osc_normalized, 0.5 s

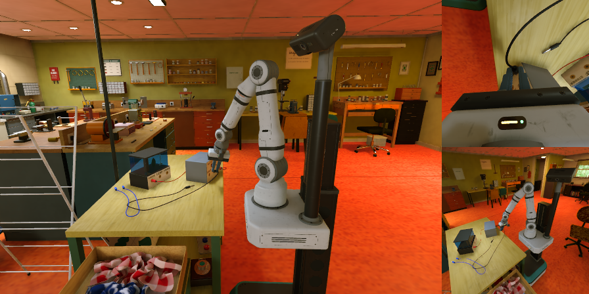R 327 -242 107, 24 -24 -94, 96 22 19, 12. Base. Camera 224 998 569, 5 -96 -26, -100 -5 -1

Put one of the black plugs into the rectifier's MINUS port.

[-0.141, -0.209, 0.092, 0.025, -0.075, 0.513, 1.00, 0.000, 0.000, 0.000]
